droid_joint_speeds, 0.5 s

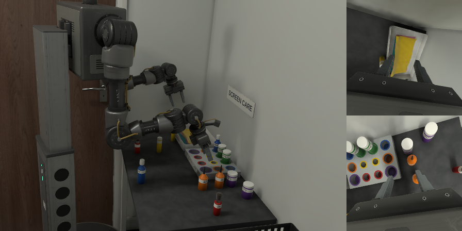R joints -5 -1 17 114 -3 -85 4, 440 -375 147, 40 -13 -91, -31 -95 0, 59. L joints 25 -6 -8 86 5 -91 76, 621 154 199, 33 -10 -94, 89 -29 35, 55. Torso joints 917. Base. Camera -414 -1382 797, 51 78 -34, 85 -52 7

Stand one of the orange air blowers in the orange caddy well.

[-0.18, -0.12, 0.20, 0.01, 0.00, 0.20, -0.09, 0.46, 0.00, 0.00, 0.00, 0.00, 0.00, 0.00, 0.00, 0.50, 0.000, 0.000, 0.000, 0.000]
